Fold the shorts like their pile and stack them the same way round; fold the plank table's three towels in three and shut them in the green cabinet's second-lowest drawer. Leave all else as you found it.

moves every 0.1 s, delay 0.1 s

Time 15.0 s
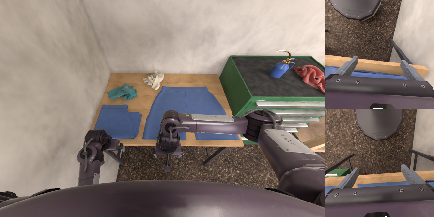C554 R505670294500600500400500499110e577590296 L430680305498600509400498494110e448622211 E500554

L517500517516492502500
L517500516516492502500
L517500516515493503500
L516500515515493503500
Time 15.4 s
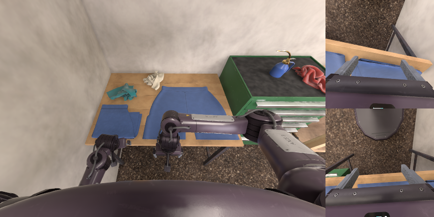C554 R505670294500600500400500499110e577590296 L438681313491594532402497482110e430619206 E500554

L516500515515493502500
L516499515515493502500
L516499514515493503500
L513499511512494503500
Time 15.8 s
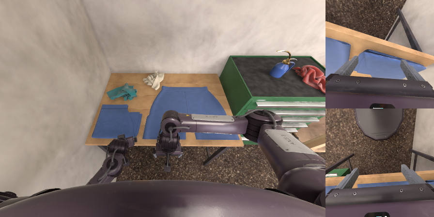C554 R506670294500600500400500499110e578590296 L445681320483585550404498471110e416617214 E500554

L509498507509496502500
L505498503505498501500
hold
hold
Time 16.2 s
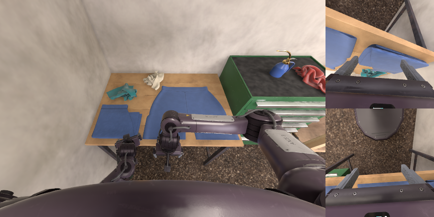C554 R505670294500600500400500499110e577590296 L448681324477576560407500464110e417620219 E500554

hold
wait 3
L500499498
hold
hold
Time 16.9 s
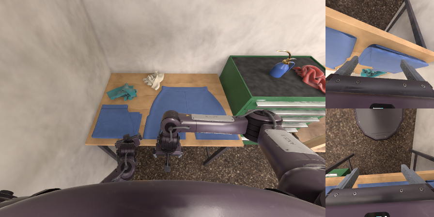C554 R505670294500600500400500499110e577590296 L448681323477576560407500464110e417620219 E500554

hold
B501499503
B503495512
B505489525
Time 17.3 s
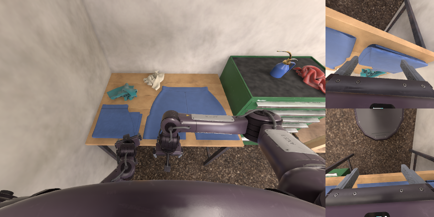C554 R505670294500600500400500499110e578590296 L448681324477576560407500464110e417620220 E500554

B508483538
B512479550
B515475559
B516472566
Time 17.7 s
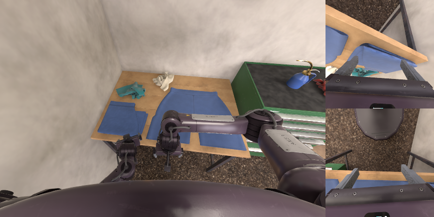C554 R506670295500600500400500499110e578590294 L449681324477576560407500464110e416620221 E500554

L500500500 B517470570
B518470573
B518470573
B517470571
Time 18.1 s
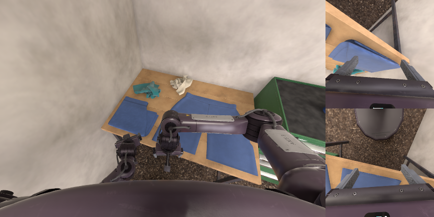C554 R505670294500600500400500499110e577590293 L448681324477576560407500464110e416620221 E500554

B515472566
B514476558
B512480548
B509484537
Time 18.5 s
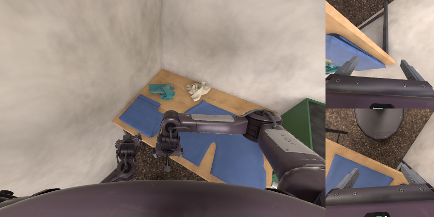C554 R505670294500600500400500499110e577590294 L448681323477576560407500464110e416620220 E500554

B505489526
B502495513
hold
hold
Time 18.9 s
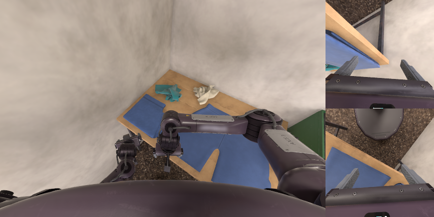C554 R505670294500600500400500499110e577590296 L448681323477576560407500464110e417619219 E500554

hold
hold
hold
hold
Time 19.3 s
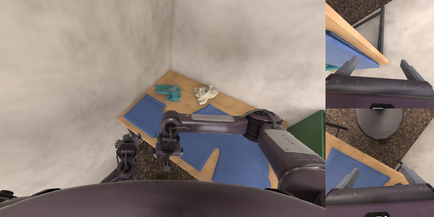C554 R505670294500600500400500499110e577590296 L448681324477576560407500464110e418620219 E500554

hold
hold
R500501499 L500500499
R500506499e500506500 L500506499e501507501
R501514499e500515500 L500514499e501516501
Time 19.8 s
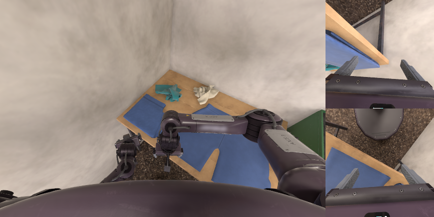C554 R505670294500600500400500499110e577590296 L448681324477576560407500464110e418620219 E500554

R501521499e500521500 L501521499e501521501
R500523499e500522499 L501523500e501522501
R500522499e500521500 L501521500e501521501
R500517499e500519501 L500516499e500520501
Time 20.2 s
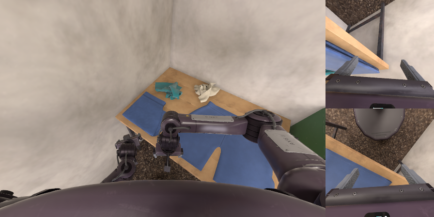C554 R505671294500600500400500499110e577591296 L448682323477576560407500464110e418620219 E500554

R500509499e500513501 L500509499e499514501
hold
hold
hold
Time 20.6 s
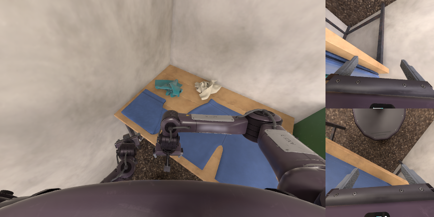C554 R505670294500600500400500499110e577590296 L448680324477576560407500464110e417620219 E500554

R501500499
hold
E490501
E465503
E433506
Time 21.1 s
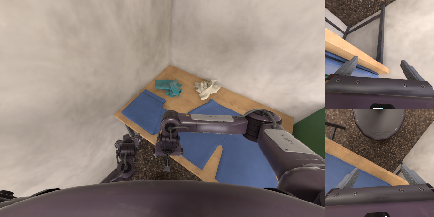C554 R505670294500600500400500498110e577590297 L448681323476576560407500463110e418620219 E499554

E408509
E400509
E412508
E442505
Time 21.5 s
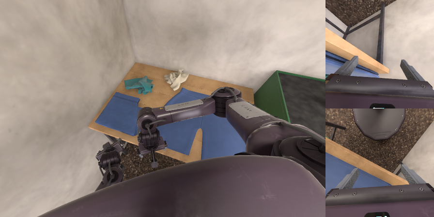C556 R484670293500600500406500465110e551590319 L420680301458576549424500435110e426619193 E480556

hold
hold
hold
hold
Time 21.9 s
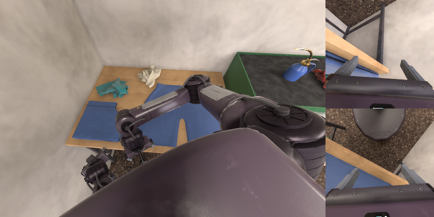C557 R472669289500600500415500447110e532590328 L408680284449576539439500421110e436619179 E469557

hold
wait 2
L501499500e484498503
Le467494506
Le462491508
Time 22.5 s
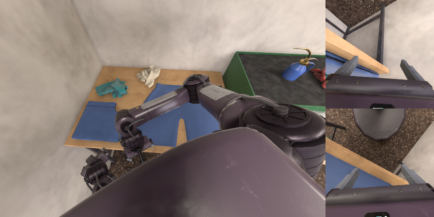C557 R472669289500600500415500447110e532589328 L408680284449576539439500421110e433618179 E468557

Le464489509
Le466488511
Le468487512
Le470486512
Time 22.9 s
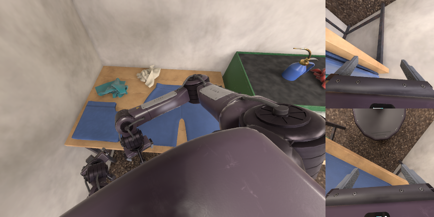C557 R472669289500600500415500447110e532590328 L408680284449576539439500421110e417613183 E468557

R501499501500500500460 L502498500500501500460e475487511
R503498509501502500460 L503495501499502499460e486491504
R506496518501503501460 L506492502497504497460e495496497
R508494526502504501500e516488510 L509488504496506496500
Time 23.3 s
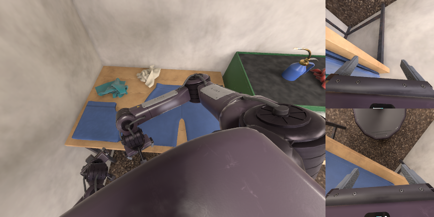C557 R472669292500600500414500449110e533589328 L408679284450577539438500422109e407608187 E468557

R510493533502506501500 L510485507496507496460
R511492541502507501460 L512483508495509495461
R512492547503507501464 L515482509495510495500
R512493549504508501500 L516483510494510494500
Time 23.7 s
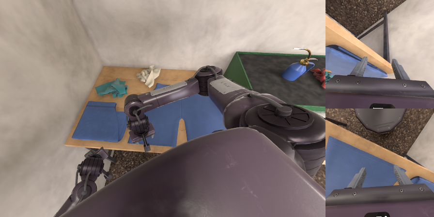C557 R476666308499600504410500456070e542584332 L413672287461583539428499430056e408608183 E468557

R511494549504509502500 L516487510493511494500
R511495550503508502500 L516492509493511495500
R511496550503508501500 L517496510493511495500
R509497550504508501500 L517499510493511496500
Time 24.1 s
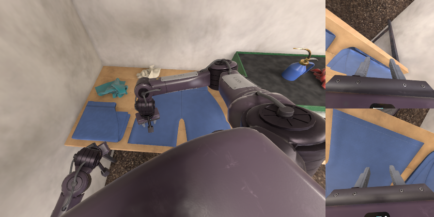C557 R480664330497600509405500468050e552579334 L419667292474590536418499443050e423616182 E468557

R509498550504508501500 L518500511493511497500
R509499549504508501500e505491503 L519500512493512498500
R508499549503507501500 L519501511492511498500
R507500549503507501500 L520501511492511498500
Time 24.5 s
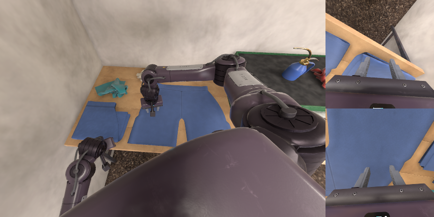C557 R484663352497599514402500480050e556575335 L427667297484594529409497458050e436622190 E468557

R507502549503506500500 L520501512493511498500
R506504549503506500500 L521502512493511498500
R505504549503506500500 L522502512492511498500
R505506548503506500500 L522503512492511498500
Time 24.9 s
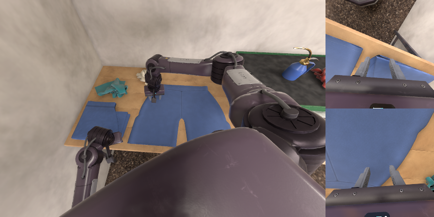C557 R487665375498598518401500490050e554573336 L436668303491598519403496475050e443625201 E468557

R504508548503505501500 L523503512492511498500
R503508545503505501500 L522503512493510498500
R503508541503505500500 L521504511494510498500
R501506530502504500500 L516503508496507498500
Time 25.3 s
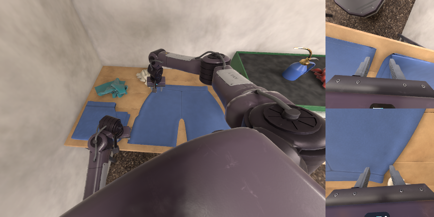C557 R489669396499598521400500498050e544574336 L446670308496600509400497491050e448625213 E468557

R500503517502502500500 L509501504497504499500
R500502511502501500500 L506501502498503499500
R499499513502501500500 L506501502499503499500
R497495517503502501500 L506501503498503499500
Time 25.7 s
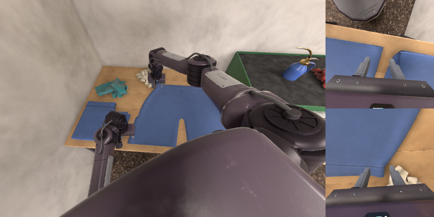C557 R489671405500597523400500501050e532575334 L451671311499600504400499499050e451624219 E468557

R499501510502501500500e458502485 L506501503
R499506501e478506490 L504501502499502500500
R504508496499501499500e502508497 L503501501499502500500
R506500504500502500500e508505501 L505500501499502500500
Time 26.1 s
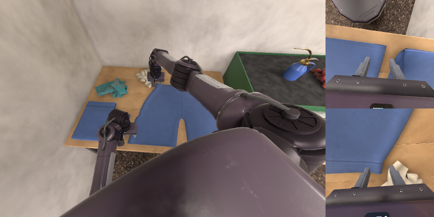C557 R488672410500597525400500502050e519576330 L453672313499600502400499502050e452623222 E468557

R505498506501502500500e503503500 L505500501499502500500
R503500502500501500500e499502499 L503501501499501499500
L501500500
hold
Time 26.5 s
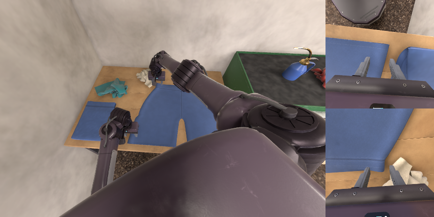C557 R489673413501597524400499505050e521577330 L454673314500600500400500504050e452623224 E468557

R500497497
hold
hold
hold
hold
